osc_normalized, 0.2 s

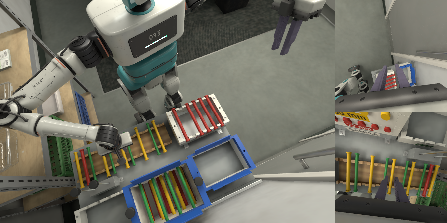R 347 -358 113, -3 -11 -99, -20 -97 11, 23. L 448 338 419, 34 -7 -94, 92 -20 34, 30. Base. Camera 589 -220 912, -33 18 -93, 56 82 -4

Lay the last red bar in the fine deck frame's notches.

[-0.077, -0.285, -0.064, -0.026, -0.005, 0.002, 0.65, 0.000, 0.000, 0.000, 0.000, 0.000, 0.000, 0.53, 0.000, 0.000, 0.000]
